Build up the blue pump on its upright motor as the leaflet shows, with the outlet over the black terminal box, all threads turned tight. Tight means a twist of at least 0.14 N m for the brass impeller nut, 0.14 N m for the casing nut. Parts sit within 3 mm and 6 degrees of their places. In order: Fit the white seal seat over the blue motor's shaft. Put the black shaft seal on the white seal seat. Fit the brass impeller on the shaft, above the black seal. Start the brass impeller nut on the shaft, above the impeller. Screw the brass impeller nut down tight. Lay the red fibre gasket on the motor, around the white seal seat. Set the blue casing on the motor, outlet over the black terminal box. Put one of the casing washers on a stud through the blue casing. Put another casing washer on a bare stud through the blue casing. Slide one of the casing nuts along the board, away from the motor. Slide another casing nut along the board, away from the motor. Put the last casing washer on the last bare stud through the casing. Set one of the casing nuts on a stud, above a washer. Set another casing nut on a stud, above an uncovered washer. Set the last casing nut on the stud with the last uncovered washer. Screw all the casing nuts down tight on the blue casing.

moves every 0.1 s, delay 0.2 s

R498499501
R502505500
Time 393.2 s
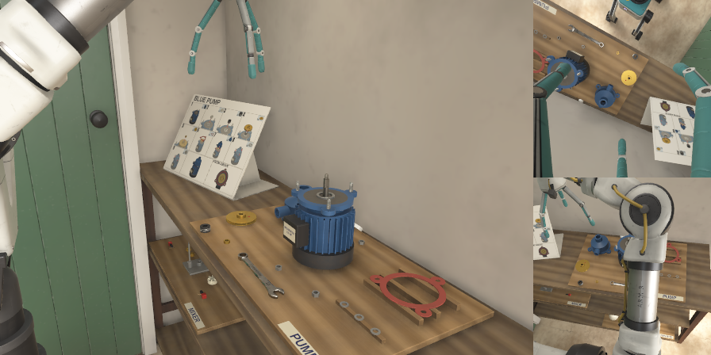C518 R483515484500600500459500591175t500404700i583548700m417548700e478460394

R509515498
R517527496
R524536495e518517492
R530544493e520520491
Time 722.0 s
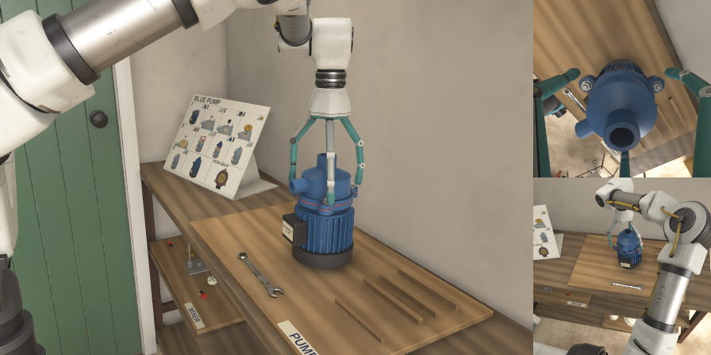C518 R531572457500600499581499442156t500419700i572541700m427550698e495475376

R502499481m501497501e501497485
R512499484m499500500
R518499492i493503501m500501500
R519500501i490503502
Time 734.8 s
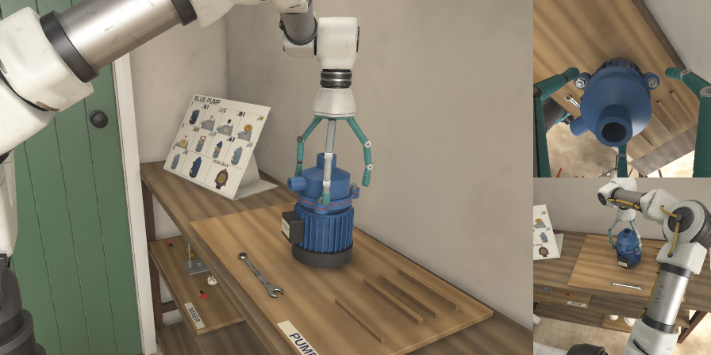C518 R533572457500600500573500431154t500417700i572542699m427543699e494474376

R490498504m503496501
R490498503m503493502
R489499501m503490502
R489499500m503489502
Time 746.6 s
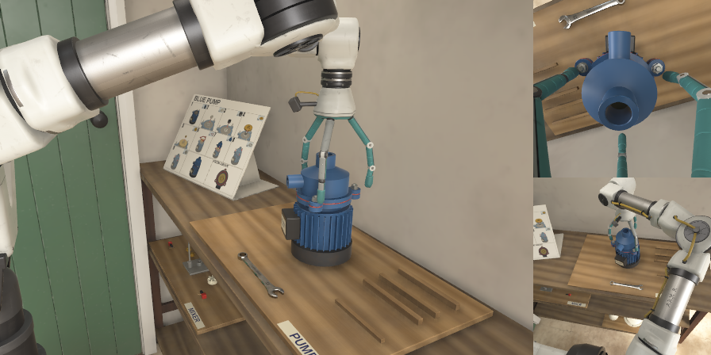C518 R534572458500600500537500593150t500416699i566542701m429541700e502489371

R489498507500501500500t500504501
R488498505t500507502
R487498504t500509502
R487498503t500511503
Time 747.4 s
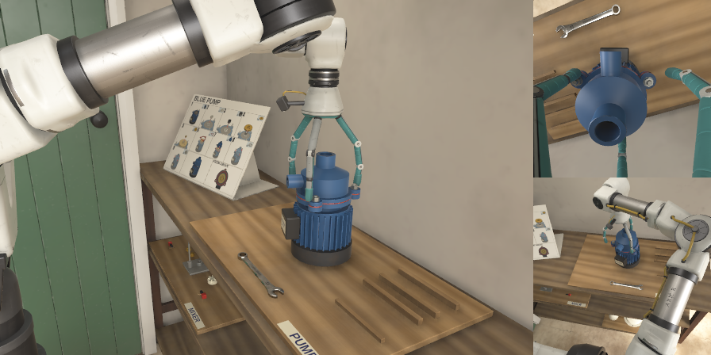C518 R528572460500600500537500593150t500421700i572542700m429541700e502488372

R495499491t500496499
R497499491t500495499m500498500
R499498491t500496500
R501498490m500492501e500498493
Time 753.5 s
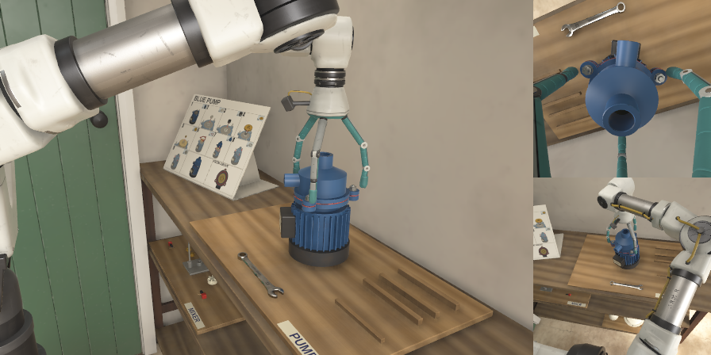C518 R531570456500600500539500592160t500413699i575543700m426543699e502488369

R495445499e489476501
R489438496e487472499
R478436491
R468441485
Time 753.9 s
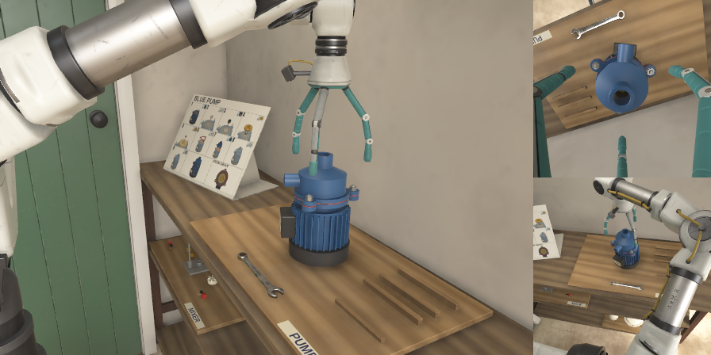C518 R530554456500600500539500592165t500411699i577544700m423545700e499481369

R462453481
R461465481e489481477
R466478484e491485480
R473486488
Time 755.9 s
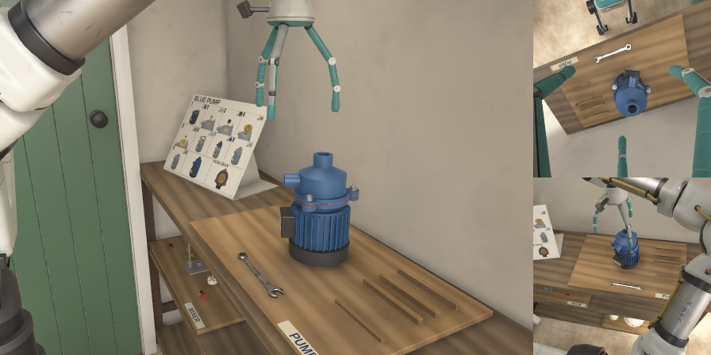C518 R511529446500600500538500592165t500411699i577544700m423545700e491466357

done
